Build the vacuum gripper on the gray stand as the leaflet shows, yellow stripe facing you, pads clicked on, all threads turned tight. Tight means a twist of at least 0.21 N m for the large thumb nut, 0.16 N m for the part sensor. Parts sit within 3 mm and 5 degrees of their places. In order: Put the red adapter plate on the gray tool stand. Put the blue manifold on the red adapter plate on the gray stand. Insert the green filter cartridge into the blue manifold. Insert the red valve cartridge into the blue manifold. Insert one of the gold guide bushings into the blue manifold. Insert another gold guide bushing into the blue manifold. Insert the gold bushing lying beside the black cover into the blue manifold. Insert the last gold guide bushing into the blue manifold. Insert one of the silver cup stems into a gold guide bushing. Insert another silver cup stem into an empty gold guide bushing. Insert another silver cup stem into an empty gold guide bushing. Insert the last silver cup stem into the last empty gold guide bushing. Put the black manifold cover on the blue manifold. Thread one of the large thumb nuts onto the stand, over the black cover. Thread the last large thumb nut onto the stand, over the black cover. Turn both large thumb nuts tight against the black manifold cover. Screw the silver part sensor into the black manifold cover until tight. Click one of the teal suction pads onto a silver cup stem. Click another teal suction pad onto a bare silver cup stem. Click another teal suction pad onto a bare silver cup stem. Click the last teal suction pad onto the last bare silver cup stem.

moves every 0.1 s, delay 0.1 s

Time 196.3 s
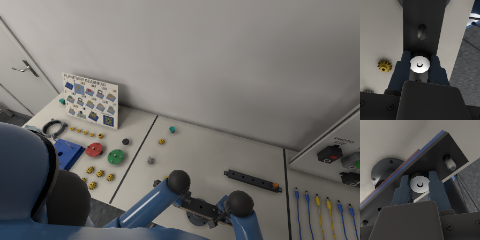C552 R545695277501600501572500431027e558650199 L497695293499600500470500404028e434651247

hold
hold
L500500499500524500500
L500500500500546500500
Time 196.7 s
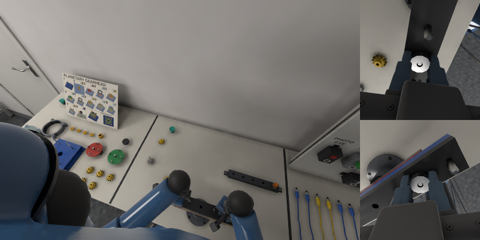C552 R545695277501600500573500432027e557650199 L497695293499600500459500409027e434651247

L500500499499554500500
R500500500500500500500 L500500500500482500500
L500500500
hold
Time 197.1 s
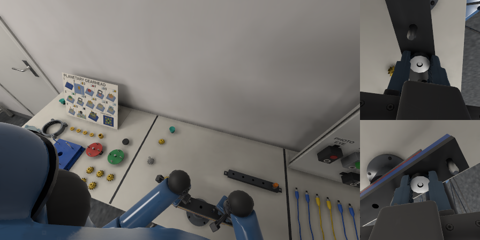C552 R544695277501600500573500432027e557650199 L497695293499600500453500412028e433651247

hold
hold
R500500500500512500500 L500500500500511500500
R500500500500524500500 L500500500500521500500
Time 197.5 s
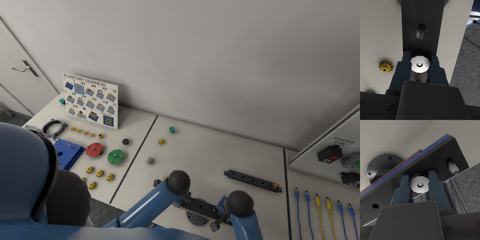C552 R544695277501600500569500427027e557650199 L497695293499600500451500413027e433651247

R500500500500530500500 L500500500500526500500
R500500500500530500500 L500500500500525500500
R500500500500522500500 L500500500500519500500
R501500500500514500500 L500500500500513500500
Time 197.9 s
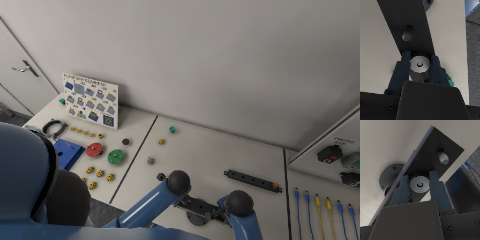C552 R544695277501600500536500407029e557650199 L497695293499600500425500433029e433651247

R501500500501511500500 L500499500500510500500
R500500500501511500500 L500499500499509500500
R500500500500510500500 L500500500499508500500
R500500500500511500500 L500500499500509500500
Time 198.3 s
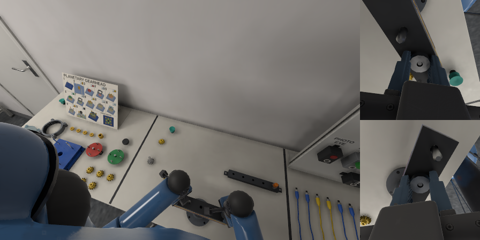C552 R544695277501600500521500402029e557650199 L497695293499600500417499444029e434651247

R500500500500518500500 L500500500500515500500
R500500500500525500500 L500500500500521500500
R500500500500528500500 L500500500500524500500
R500500500500526500500 L500500500500522500500
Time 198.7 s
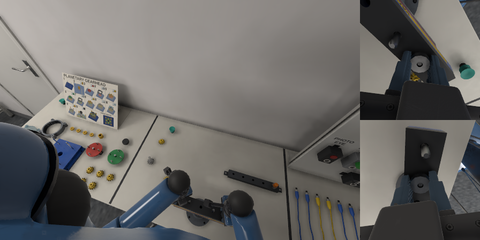C552 R545695277501600500488500401028e557650199 L497695293499600500405500470028e433651247

R500500500501517500500 L500500499500515500500
hold
R500499500500503500500
R500499500500502500500
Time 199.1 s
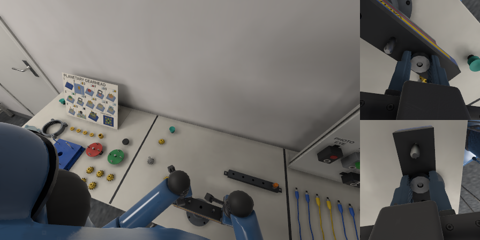C552 R544695277501600500474501404028e557650199 L497695293500600500402500482028e433651247

R500499500500501500514 L500500500500502500514
hold
hold
hold
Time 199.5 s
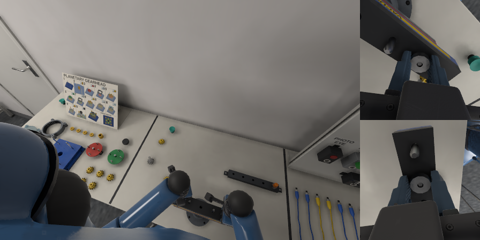C552 R544695277501600500473500404042e557650199 L497695293500600500402500483036e433651247

R500500500
L500499500
R500499500500499500500 L500497500500499500500
R502489501500495500500 L499488501500497500500
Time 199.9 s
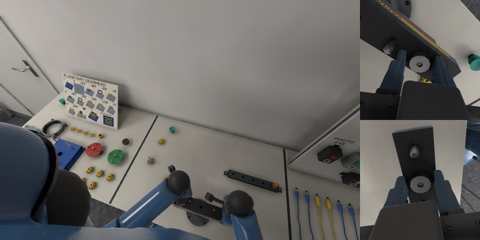C552 R544695277501600500473500404042e557650199 L497695293500600500402500483042e433651247

R506479503501488500504 L498478503501495499500
R514474508504477500500 L497473508503491496500
R523474513507466499500 L494472515505487493516
R531480516506462497500 L489476521506486493500
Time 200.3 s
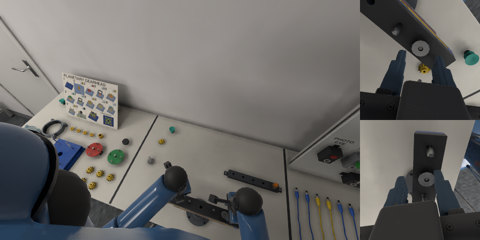C552 R551685280500600507507507400042e554650200 L495684297505600505405507470042e434651245

R536487518504461494500 L486480526505485494500
R538493519503460493500 L483486531504484496500
R540498520501459493500 L481493535504483498500
R541502520500458492500 L479499537502482500500
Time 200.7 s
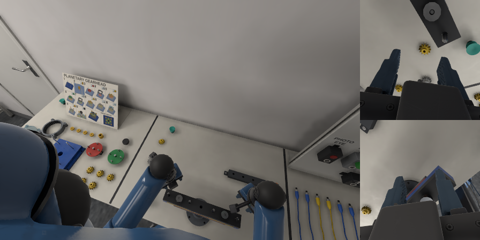C552 R568681289502599512564508424046e549652209 L488677310510599514416516448058e439651243

R541504520498458492500 L478504537499482501500
R540507519496459493500 L477507536498482501500
R539509518495459495500 L477509535498482501500
R539510518494459497500 L478512534497483502500
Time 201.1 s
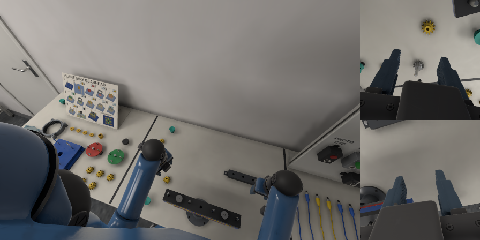C552 R585684297504599510597498477046e552654223 L478680326506599513434514427058e447653250

R538512518493458498500 L479514534496483502500
R537514517493458499500 L479514533495483501500
R536515516493459501500 L480514531495483501500
R536517517496459501500 L481515530494483502500
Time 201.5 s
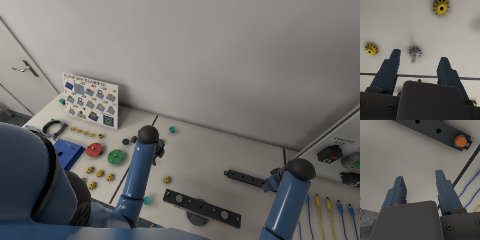C552 R602690304500600501592500540046e561652238 L468686340502600506455507411058e451654262

R536519517499458500500 L481515529493483502500
R534521516500459499500 L480516530496483501500
R530523515500461499500 L480517532499483500500
R522520511500469499500 L480516532500483500500
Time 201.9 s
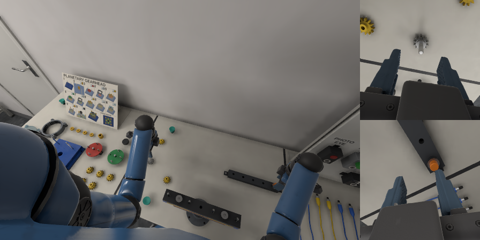C552 R617699311499600499550501586046e570649248 L459694354500600499480499402058e452652277

R513516507501478499500 L481515531501483501500
R506509503501488499500 L484512526501486501500
R501503500 L489507518501491500500
L494502509501495500500
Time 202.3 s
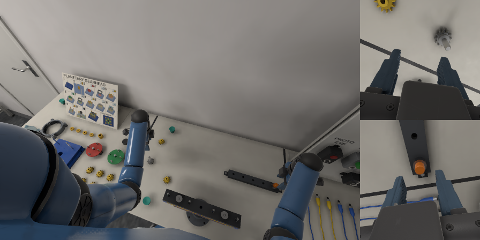C552 R621704313500600500531500595046e572648249 L452699365500600499501499400058e451650286

L498500502
hold
hold
hold
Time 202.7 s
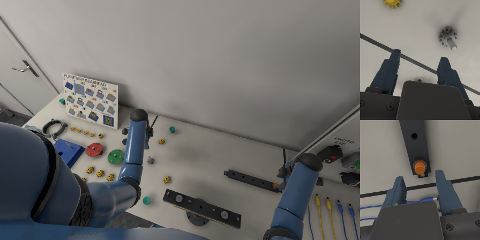C552 R621704313500600500531500595046e572648250 L452699366500600500503500400058e451649287

hold
hold
L500501499
hold
hold
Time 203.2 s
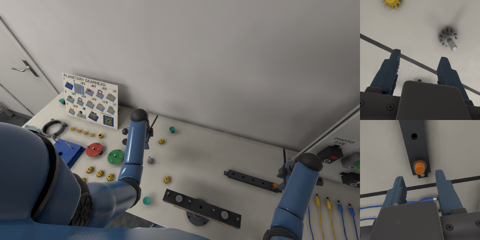C552 R621704313501600500532500595046e572648250 L452700366500600500503500400058e451650286

hold
R500511500
R500521500500500501500
R500524500
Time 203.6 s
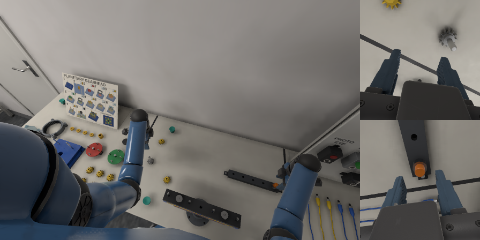C552 R621708313500600500532500595046e572648250 L452700366500600500503500400058e451650287

R500523500
R500520500
R500517500500500500468
R500511500
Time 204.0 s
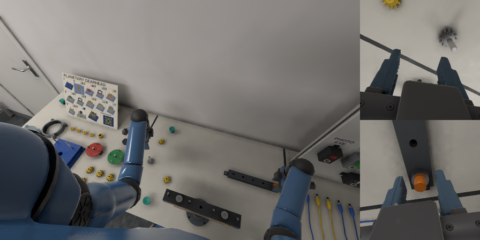C552 R621718313499600500532501595046e573648251 L452700366500600500503500400058e451650286

R500505500
R500502500
hold
hold
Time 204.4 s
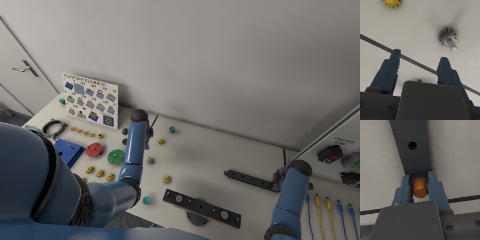C552 R621719313499600500532500595026e573647251 L452700366500600500503500400058e451650287

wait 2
R498491500500499500500
R496481500501497500500
R488478502501492500500
R480479502501486499500
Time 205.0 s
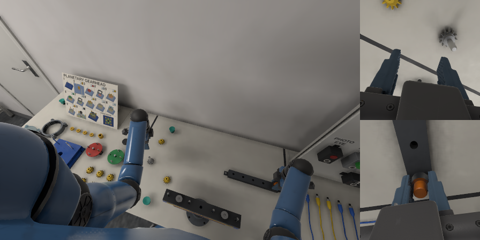C552 R619714313500600501528499596026e571649249 L452700366500600500503500400058e451650286

R475479502502483499500
R473480502502483500500
R473481503502483500500
R472481503502483500500
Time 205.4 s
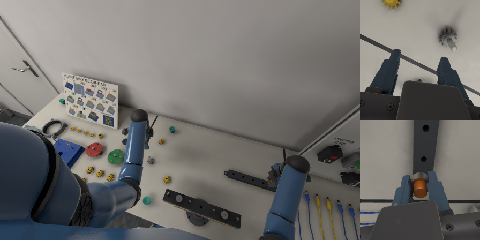C552 R608705315500600503503497600026e565651244 L452700366500600500503500400058e451650287

R472482503502483499500
R472482503502482499500
R471482502502482499500
R471482503502483499500
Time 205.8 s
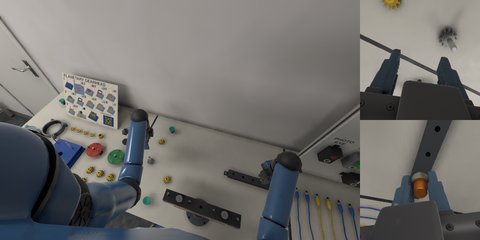C552 R595697316501600507475494597026e560652240 L452700366500600500503500400058e451650286

R472483503502483499500
R472483503502483499500
R471483502502483499500
R471483502502483498500
